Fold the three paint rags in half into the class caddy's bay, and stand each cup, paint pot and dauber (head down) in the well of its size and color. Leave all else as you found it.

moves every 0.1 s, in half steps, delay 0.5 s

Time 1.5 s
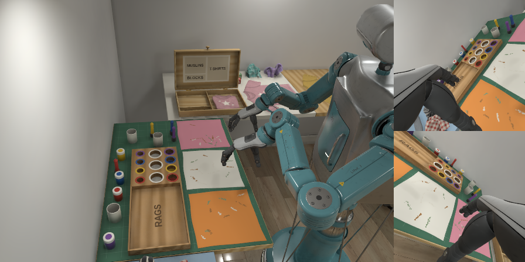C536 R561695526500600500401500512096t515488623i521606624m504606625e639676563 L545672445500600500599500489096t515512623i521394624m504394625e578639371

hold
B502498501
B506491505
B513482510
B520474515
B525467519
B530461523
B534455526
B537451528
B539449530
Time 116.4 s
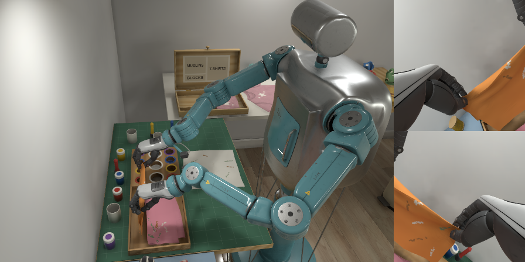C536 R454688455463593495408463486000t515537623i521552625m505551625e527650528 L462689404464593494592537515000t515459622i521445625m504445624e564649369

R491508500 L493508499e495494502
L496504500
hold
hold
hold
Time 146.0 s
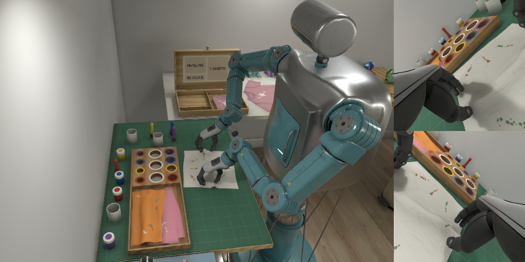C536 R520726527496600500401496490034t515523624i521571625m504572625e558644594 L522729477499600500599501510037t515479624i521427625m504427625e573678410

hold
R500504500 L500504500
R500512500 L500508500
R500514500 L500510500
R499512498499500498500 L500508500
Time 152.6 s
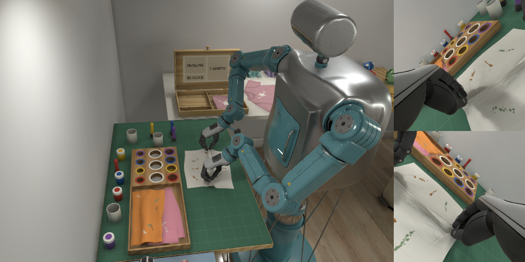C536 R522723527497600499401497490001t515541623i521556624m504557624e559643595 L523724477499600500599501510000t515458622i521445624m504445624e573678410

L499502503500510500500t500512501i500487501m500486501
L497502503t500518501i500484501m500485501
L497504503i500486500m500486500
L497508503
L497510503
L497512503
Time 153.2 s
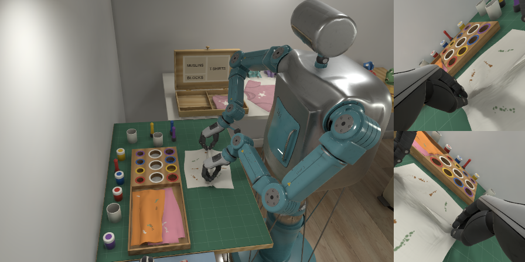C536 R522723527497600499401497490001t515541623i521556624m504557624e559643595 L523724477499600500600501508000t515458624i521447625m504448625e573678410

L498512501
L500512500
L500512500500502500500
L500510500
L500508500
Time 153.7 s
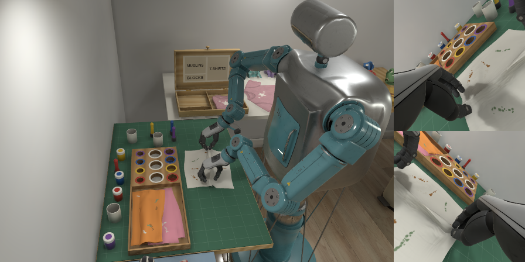C536 R522723527497600499401497490001t515541623i521556624m504557624e559643595 L522725478499600500600501505030t515475625i521431625m504430625e573678410

hold
L500502500
hold
hold
L500502500
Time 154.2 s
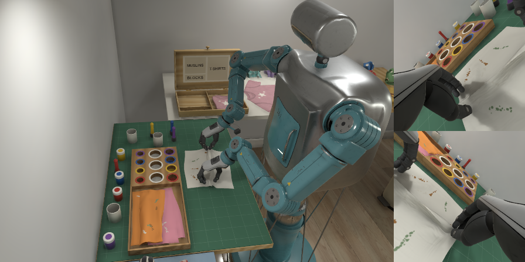C536 R522723527497600499401497490001t515541623i521556624m504557624e559643595 L522728478499600500600501505031t515476625i521430625m504430625e573678410

L500506500
L500510500
L500508500
L500506500
hold
L502506499
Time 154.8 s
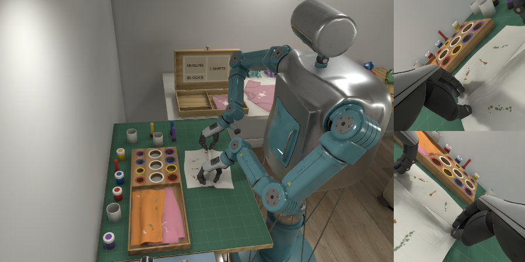C536 R522723527497600499401497490001t515541623i521556624m504557624e559643595 L522729478499600500600501505031t515476625i521430625m504430625e573678410

hold
L502504499t501501500
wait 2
Lt501501500
hold
Lt501500500i500501500m500501500
Lt500496500i500505500m500505500
hold
Lt500495500i500505500m500505500
L500506500t500494500i500505500m500505500
L500506500i500505500m500505500
Lt501495499i500503499m500501499
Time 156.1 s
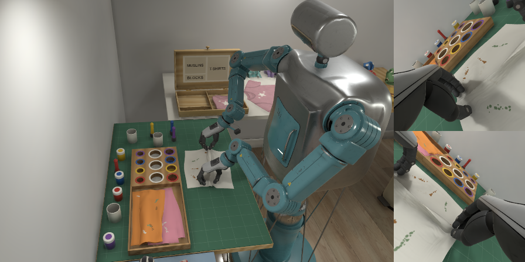C536 R522723527497600499401497490001t515541623i521556624m504557624e559643595 L522730478499600500600501505031t515476624i521430625m504430625e574679411

Lt503478494i499513496m500506498
Lt505465486i499521491m500510495
Lt505463484i499520491m500511495
Lt503478489i499513494m500508497
L502502499t502482493i498511496m501505499
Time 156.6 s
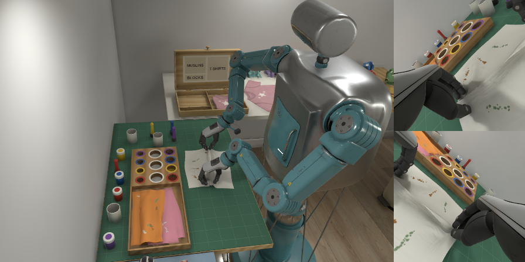C536 R522723527497600499401497490001t515541623i521556624m504557624e559643595 L522730479499600500600501505022t514474625i521437626m504438625e574679411

Lt501486494i498509497m501504499
Lt501490497i499507498m500504500
Lt501494498i499505499m500503500
L502504499t500497500i500503500m500502501
Lt500499500i500501500m500501500
Lt500500501
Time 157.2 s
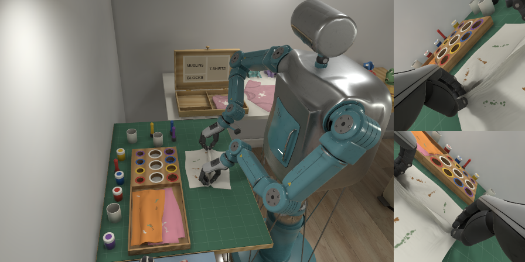C536 R522723527497600499401497490001t515541623i521556624m504557624e559643595 L522731478499600500600501505000t516459622i521445623m504443623e574679411

Lt500501500i500500501
Lt500501501i500499501m500500501
Lt500502501
hold
Lt500498500i500501500m500501500
L502504499501498497500t500494498i500503499m500503499
Lt501493498i500504499
hold
L504504498499500498500m500503499
hold
L503504501i499504498
L503502501t500493498m500503499
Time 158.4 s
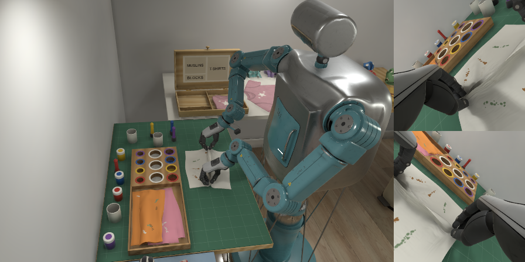C536 R522723527497600499401497490001t515541623i521556624m504557624e559643595 L522730478499600500600501505002t515462624i521446625m504444625e574679411

L502498499
L502494499
L500490500
L500486500
L500484500
L500482500
R500498500 L500478500
R498494501 L500476500
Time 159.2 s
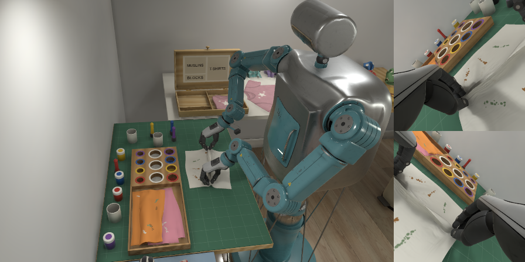C536 R522723527497600499401497490001t515541623i521556624m504557624e559643595 L523730478500600500600500505001t515461624i521445625m504444625e574679411

R496488500 L500474500499500503500
R492480497499498503500 L499472498500498504500
R488472497500498504500 L499468498500496504500
R488466497501498506500 L498464496498496505500e489494500
R487462495501498506500 L497462497499496507500e487492501
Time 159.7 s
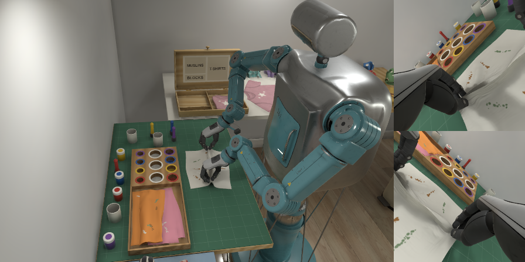C536 R522723527497600499401497490001t515541623i521556624m504557624e560643595 L523725478500600500600500505001t515461624i521445625m504444625e573678410

R484460494499498507500 L498460495499496507500e489494500
R483458492498498505500 L498460495499496507500e492494501
R485458491498498505500 L497458493499494507500e491494500
R484458489499498507500 L494458492499494507500
R484458489501498506500 L495458489499496507500
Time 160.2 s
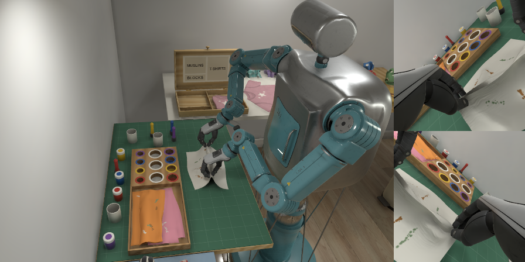C536 R520717527494600499401494489001t515541623i521556624m504557624e559640596 L523717478497600499600503507001t515461624i521445625m504444625e572678410

R486458489501498506500 L494458487499496507500
R488462488499498507500 L494462487499496507500
R488468488498498505500 L492468488499496507500
R490474491500498504500 L493476490
R492482492 L495482494499498503500
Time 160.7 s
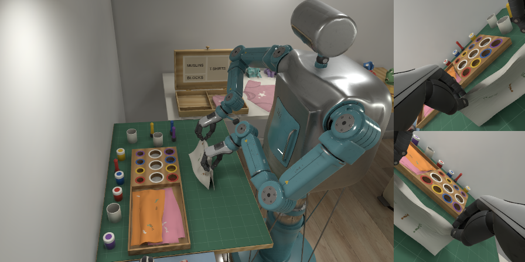C536 R515706525488599498402488487001t515541623i521556624m504557624e559637597 L521706476490599498599510512001t515461624i521445625m504444625e569676410

R498490495 L498490496
hold
R500500500
hold
hold
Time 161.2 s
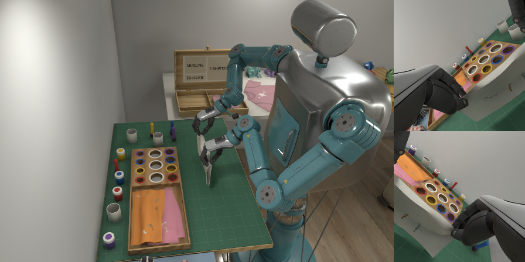C536 R512697522483599497403483485001t515541623i521556624m504557624e557635597 L519697473484599497598516515001t515461624i521445625m504444625e567674409

hold
hold
hold
hold
hold
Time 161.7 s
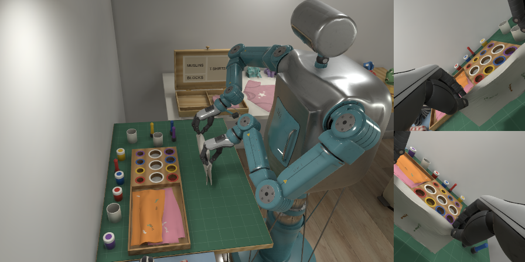C536 R511696521483599497403483485001t515541623i521556624m504557624e557635597 L519696473484599497597517515001t515461624i521445625m504444625e567674409

hold
hold
hold
hold
hold
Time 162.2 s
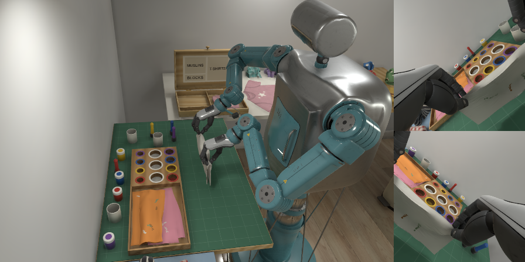C536 R511696521483599497403483485001t515541623i521556624m504557624e557635597 L519696473484599497597517515001t515461624i521445625m504444625e567674409

hold
hold
hold
hold
hold
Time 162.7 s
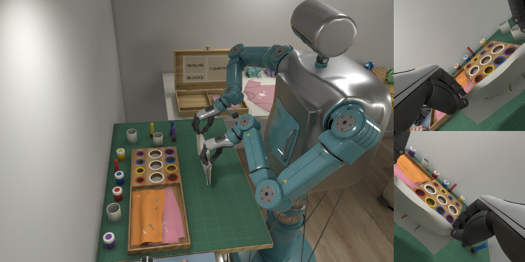C536 R511696521483599497403483485001t515541623i521556624m504557624e557635597 L519696473484599497597517515001t515461624i521445625m504444625e567674409

hold
hold
hold
hold
hold
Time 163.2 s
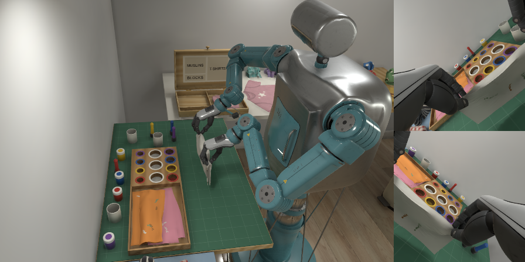C536 R511696521483599497403483485001t515541623i521556624m504557624e557635597 L519696473484599497597517515001t515461624i521445625m504444625e567674409

hold
hold
hold
hold
R495496494499500503500 L495496494501500502500
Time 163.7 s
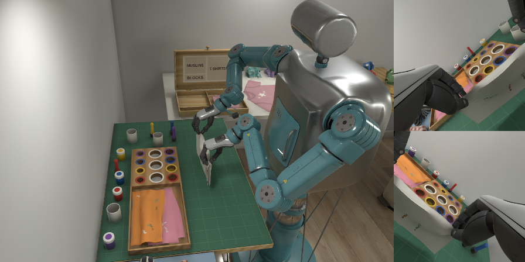C536 R511696521483599497403483485001t515541623i521556624m504557624e557635597 L519696473484599497597517515001t515461624i521445625m504444625e567674409

R489492485 L489492485
R483486477500500504500 L482486475500500504500
R478482470501500506500 L477482469499500507500
R471478460499500507500e462512469 L470478461500500509500e488484464
R464476453499500507500 L465478452499500507500
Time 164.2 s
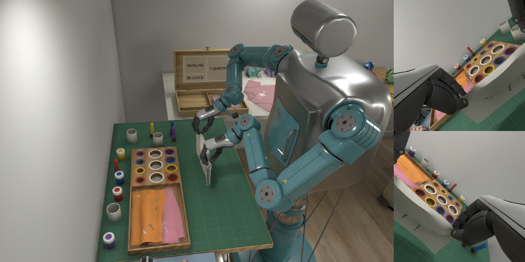C536 R511696521483599497403483485001t515541623i521556624m504557624e557635597 L519696473484599497597517515001t515461624i521445625m504444625e567674409

R461480447499500507500 L461482447499500507500
R462486445499500507500 L462486445499500507500
R462490445499500507500 L462490445498500505500
R462492445 L461494443500500504500
R461496443500500504500 L461496443500500504500
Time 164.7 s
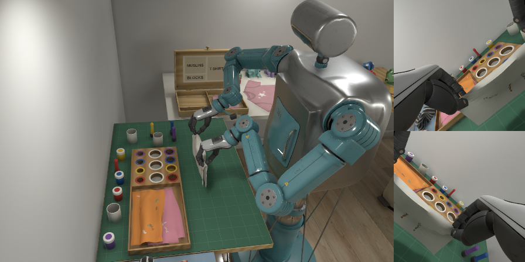C536 R506692515479598497404478485001t515541623i521556624m504557624e551638592 L514692466479598497597521515001t515461624i521445625m504444625e566672403

R461498443500500504500e465510446 L461498443e504480455
R462498445e467506445 L461500443499500503500e504478455
R462498445499500503500e469506446 L461500443500500504500
R461498443497500503500e474508446 L463498442
R461498443498500505500 L463498442499500503500
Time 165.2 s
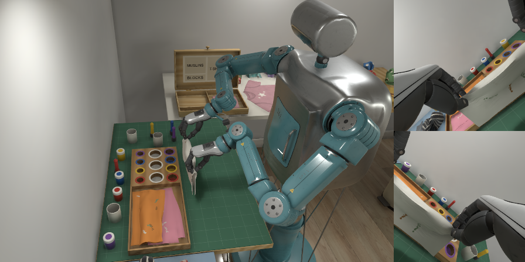C536 R496688500473596496405473485001t515541623i521556624m504557624e540643579 L504688451474596496595526515001t515461624i521445625m504444625e566668391

R461498443 L461498443499500503500
R461498443500500504500 L461500443500498504500
R461498443 L462500445
R462500445499498503500 L460500444499500503500
R459502448499498503500e486494445 L458500444499500503500
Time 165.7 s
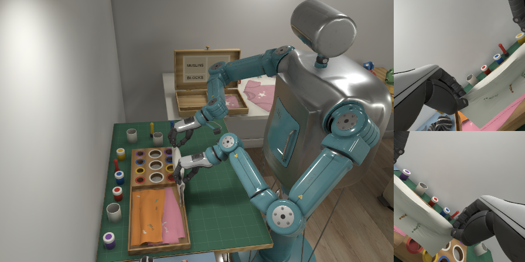C536 R486688485471596495406470486001t515541623i521556624m504557624e531646564 L493688436471596496594529515001t515461624i521445625m504444625e567664380

R456504450499500503500e488492444 L457502447500500504500
R452506451499500503500e490494443 L455508452
R450508457499500503500 L450510457
R452512467 L450512466
R456514476 L454514476
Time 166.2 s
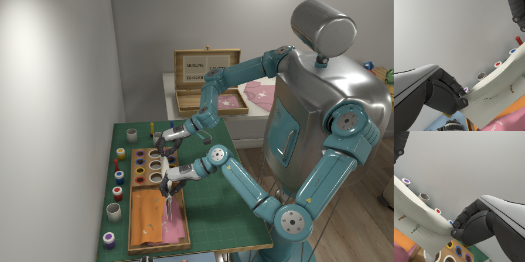C536 R475687470468595495406468486001t515541623i521556624m504557624e527647549 L483688421469595495594532515001t515461624i521445625m504444625e569659372

R461512482 L462512484
R467510486 L469510485e484490507
R475508489 L477508488
R483504492 L483506492
R492502497 L492504497
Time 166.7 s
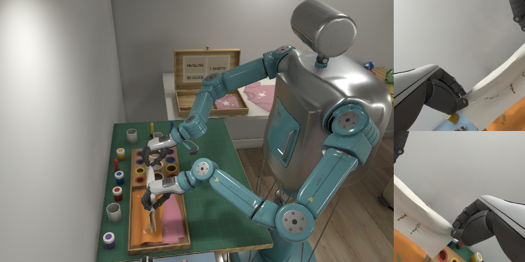C536 R463689458467594495407466486001t515541623i521556624m504557624e524646534 L470690409467594495593533515001t515461624i521445625m504444625e568656371

R497500499
hold
hold
hold
hold
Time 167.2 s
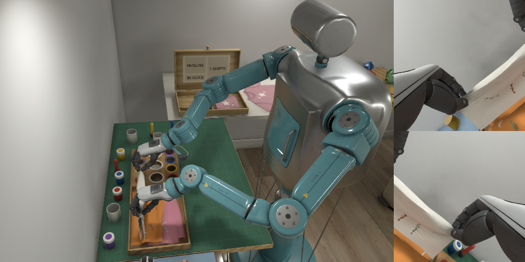C536 R455692455467594495407466486001t515541623i521556624m504557624e524645527 L463692406467594495593533515001t515461624i521445625m504444625e564654373

hold
hold
hold
hold
hold
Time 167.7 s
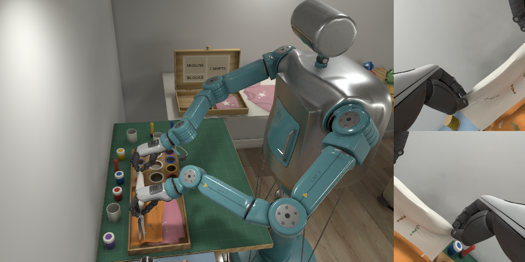C536 R454692455466594495407466486001t515541623i521556624m504557624e525645527 L462693406467594495593533515001t515461624i521445625m504444625e564654373

hold
hold
hold
R502504499 L500504500
R503510501 L503508501
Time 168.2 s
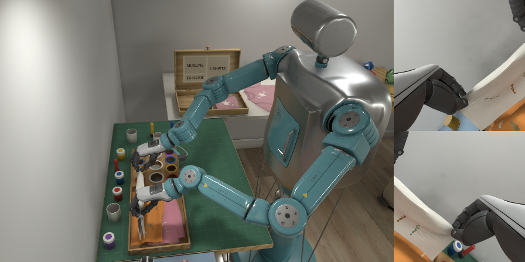C536 R454692455466594495407466486001t515541623i521556624m504557624e525645527 L462693406467594495593533515001t515461624i521445625m504444625e564655373

R507516501 L507514501
R508518503 L510518502
R512522501 L512524501
R514526502 L514526502
R518528501501500502500e504510505 L517528503
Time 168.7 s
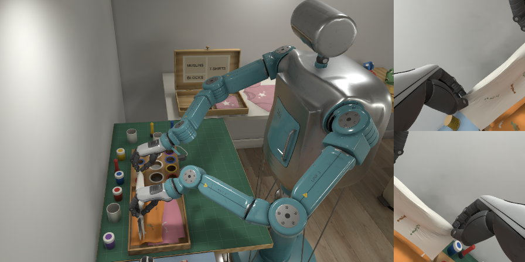C536 R454692455466594495407466486001t515541623i521556624m504557624e525645527 L462693406467594495593533515001t515461624i521445625m504444625e564655373

R519528503 L519526503499500503500
R519526503 L519526503
R519526504498500501500 L519526503
R519526503499500503500 L521526504501500502500
R521526502 L521526504
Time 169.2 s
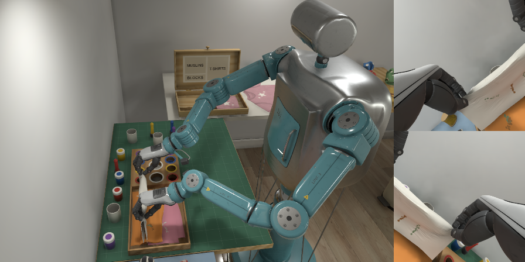C536 R457697455466594495407466486001t515541623i521556624m504557624e526648528 L465698406467594495593533515001t515461624i521445625m504444625e566657374

R522524501 L521526504
R521526504499500503500 L519524504499500503500
R520526506 L521524504
R521524504 L521526504
R523524503501500502500 L521524502499500503500
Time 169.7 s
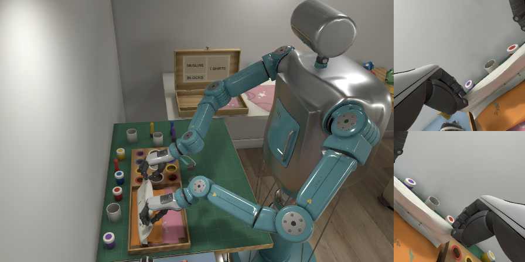C536 R462705456465593494408464486001t515541623i521556624m504557624e528652529 L470705407465594494592535515001t515461624i521445625m504444625e571661373

R521524504500500504500 L521524504
R522526505 L523524503499500503500e518508496
R523524503499500503500 L523522503
R523524503 L523524503502500504500
R523522503499500503500e508508503 L524524505500500504500
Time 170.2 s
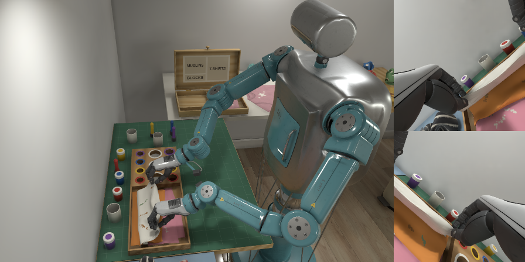C536 R467711457463593494408463486001t515541623i521556624m504557624e531657531 L476712408464593494592537515001t515461624i521445625m504444625e576665373

R521520504 L521522504
R519518503499500503500 L517518503
R514516502501500502500 L514514502501500502500
R512512501501500502500 L512512503
R509510500 L510510502
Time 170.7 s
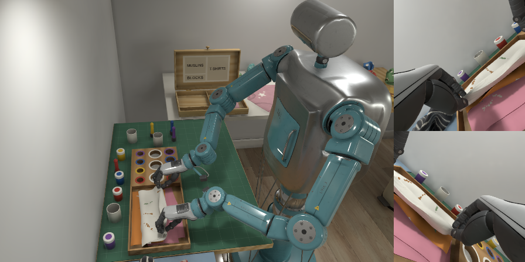C536 R473717458461592494409460486001t515541623i521556624m504557624e534661532 L481718409461592494591539515001t515461624i521445625m504444625e581668373

R507508501 L507506501498500501500
hold
L502502499
hold
hold
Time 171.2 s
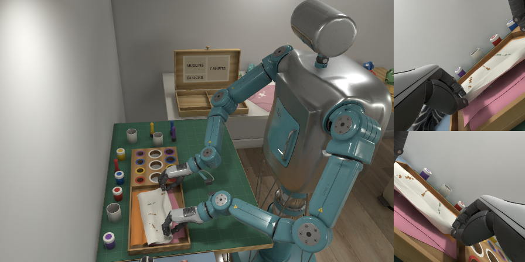C536 R478722458459591494410458486001t515541623i521556624m504557624e536663532 L486722409460591494590541515001t515461624i521445625m504444625e585671374

hold
Rt500502499i500498499m500501500 Lt501496498i500503499m500501499
Rt500494501i500505501m500506501 Lt500504500i500495500m500495500
Rt500485502i501513501m500512501 Lt500514501i501487501m500487500
Rt500482502i501515501m500513501 Lt500517501i500484501m500485501
hold
Ri500505500 Lt500507500i500494500
hold
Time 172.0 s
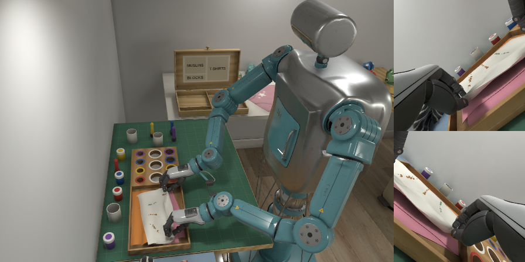C536 R479723459459591494410458486001t515541623i521556624m504557625e537664532 L487723409459591493590541514001t515461623i521445625m504444625e586671374

hold
hold
hold
hold
hold
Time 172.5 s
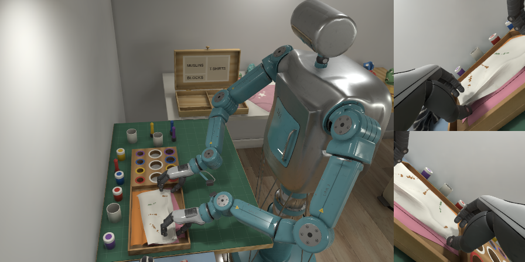C536 R479723459459591494410458486033t515523625i521571625m504571626e537664532 L487723409459591493590541514034t515478624i521429625m504429626e586671374

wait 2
R502500499 L501500502
R504498500 L504498500
R509498500 L507496501
R512496503 L512496501
R514494502 L514494502
R515492504 L516492502
R515488504 L516486502
R517482503 L517482503
R516478502 L514478502
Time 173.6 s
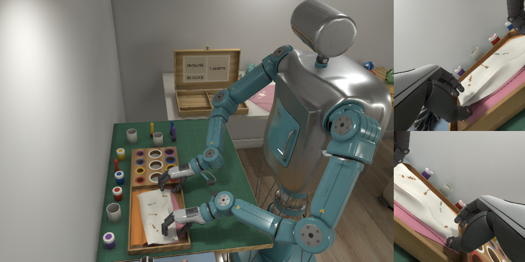C536 R480722459459591494410458486034t515522625i521571625m504571626e537664533 L488723410459591493590541514034t515478624i521429625m504429626e586671374

R514472502 L514472502
R512466501e491490510 L512466501
R512464501e489486509 L510464502
R509466500 L507466501
R507470501 L507470501e497486484
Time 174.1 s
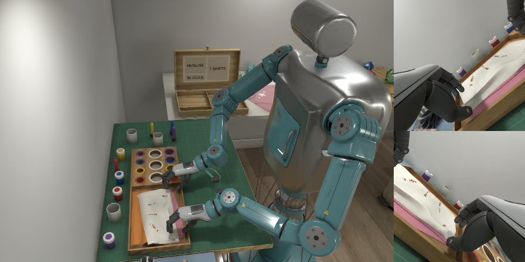C536 R484719459459591494410458486034t515522625i521571625m504571626e537664535 L492719410459591493590541514034t515478624i521429625m504429626e589671371

R503478501 L505478502
R500490500
hold
hold
hold
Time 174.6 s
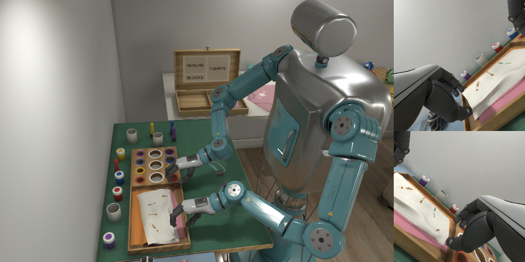C536 R487710460459591493410458486034t515522625i521571625m504571626e535662538 L495711411459591493590541514034t515478624i521429625m504429626e590668368

L496502500501500497500
L490502498501500493500
L483506497503500488500
L481508496503500483500
L477508497504500479500
L472512497504500474500
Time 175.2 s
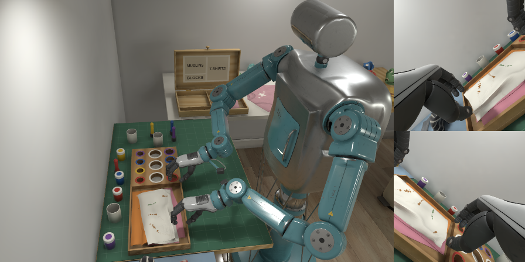C536 R487708460459591494410458486034t515522625i521571625m504571626e535661539 L495709411459591493590541514034t515478624i521429625m504429626e590667367

L470512496505500472500
L469512494505500472500
L469512494505500472500
L469514494503500472500
L467518495504500474500
